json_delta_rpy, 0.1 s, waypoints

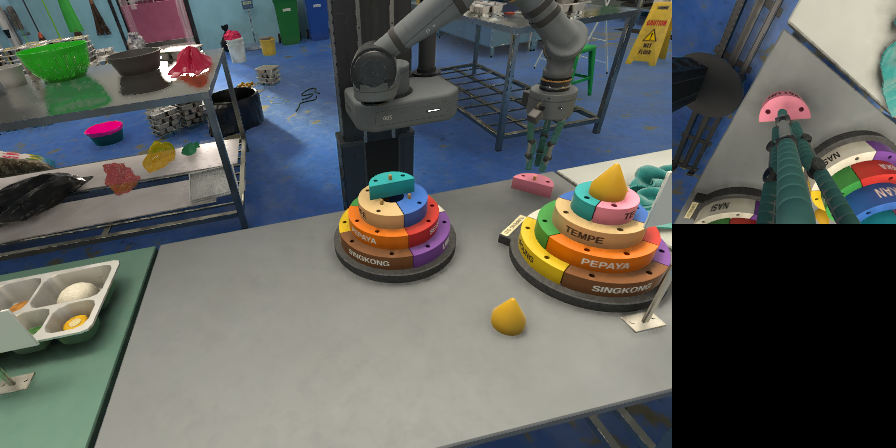R 326 330 81, 0 0 -100, 23 97 0, 22. Base. Camera 1135 -306 582, -81 9 -57, 18 98 -10

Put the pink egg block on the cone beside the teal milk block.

{"arm": {"position": {"x": -1.0, "y": -0.3, "z": -3.5}}, "base": {"forward": 0.0, "left": -1.0, "turn_left": 0.0}}
